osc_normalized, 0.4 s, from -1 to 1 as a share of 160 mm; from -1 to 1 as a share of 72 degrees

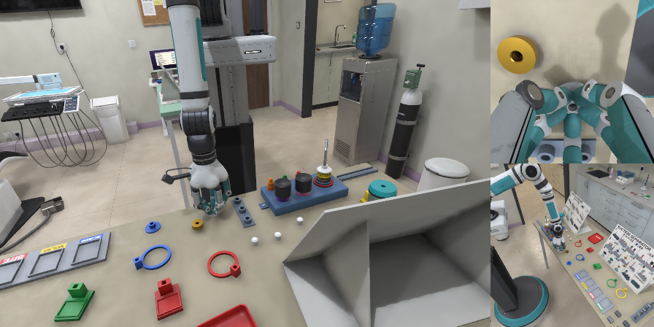R 493 -47 879, 0 0 -100, -74 67 0, 12, tips 0 -13 146, 13 -4 145, 8 11 146, -8 12 145, -13 -4 146. Base. Camera 1064 8 1319, -87 7 -48, 12 99 -7

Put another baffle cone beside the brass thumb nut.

[0.000, -0.001, -0.002, 0.000, 0.000, 0.000, 0.79, 0.000, -0.069, 0.029, 0.073, -0.034, 0.035, 0.050, 0.074, 0.040, -0.062, 0.078, 0.049, -0.074, -0.019, 0.030, 0.000, 0.000, 0.000]
